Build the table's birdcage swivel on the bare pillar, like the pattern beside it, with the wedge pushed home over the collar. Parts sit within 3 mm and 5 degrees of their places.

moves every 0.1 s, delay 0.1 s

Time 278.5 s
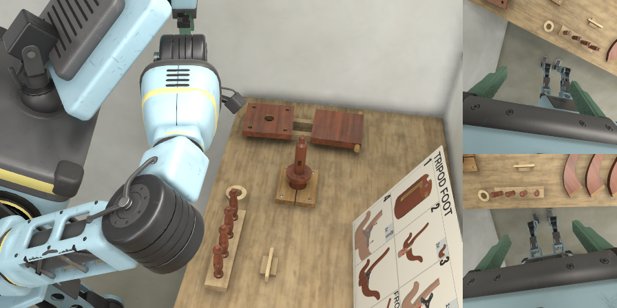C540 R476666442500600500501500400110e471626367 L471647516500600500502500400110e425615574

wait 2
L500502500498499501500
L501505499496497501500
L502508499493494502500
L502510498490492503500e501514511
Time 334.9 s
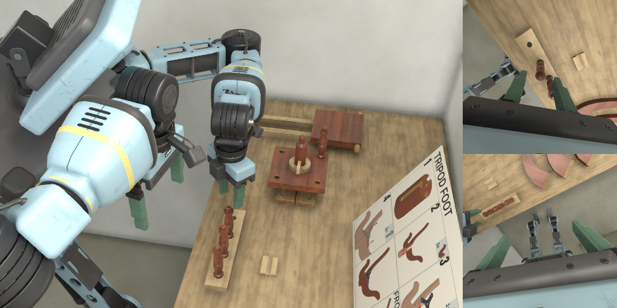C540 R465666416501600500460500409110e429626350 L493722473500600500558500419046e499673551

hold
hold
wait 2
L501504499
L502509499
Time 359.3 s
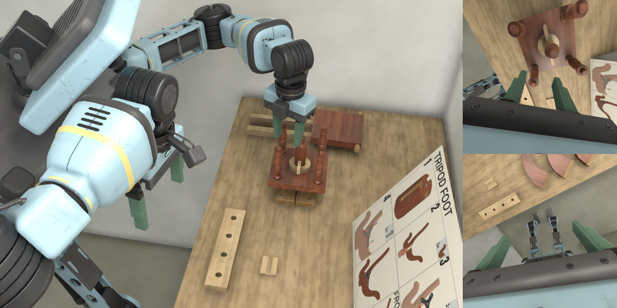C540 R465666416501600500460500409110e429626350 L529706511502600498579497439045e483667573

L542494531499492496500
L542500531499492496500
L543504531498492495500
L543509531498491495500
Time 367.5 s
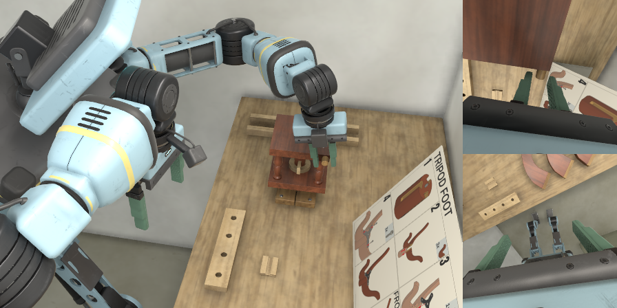C540 R465666417501600500460500409110e429627350 L547709491520598501597481483028e497668557

L485455499500500500540e499480500
L483454506500500500540
L485461508500500500533
L489473506
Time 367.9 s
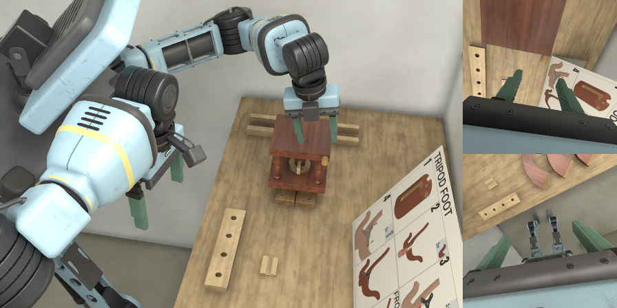C540 R465666417501600500460500409110e429626350 L541690491520598500597480483068e496661556

L494486502
hold
L500500500
hold
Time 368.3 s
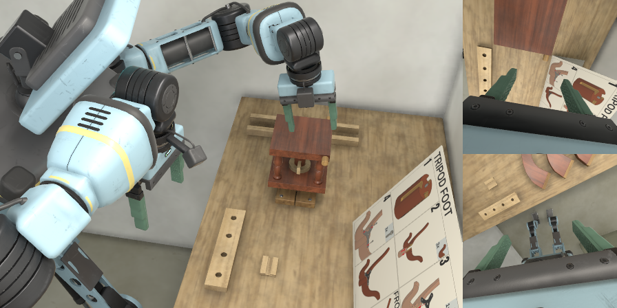C540 R465666417501600500460500409110e429626350 L538685492520598500597480483079e496658557

hold
hold
hold
hold
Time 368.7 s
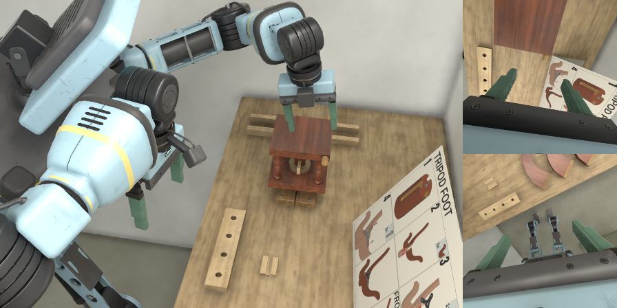C540 R465666417501600500460500409110e429626350 L538685492520598500597480483079e496658557

hold
hold
hold
hold
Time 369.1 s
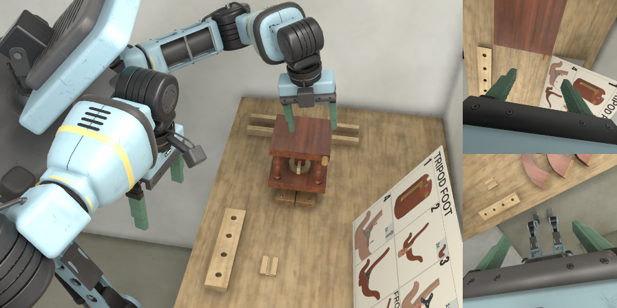C540 R465666417501600500460500409110e429626350 L538685492520598500597480483079e496658557

done
